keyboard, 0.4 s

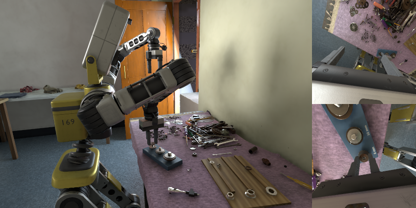R -33 415 862, 0 100 0, -90 0 -44, 26. L -11 100 1111, 0 100 0, 50 0 -87, 110. Base. Camera 472, -1 25 97, 100 4 0

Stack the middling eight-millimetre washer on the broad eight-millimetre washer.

R> f14 x26
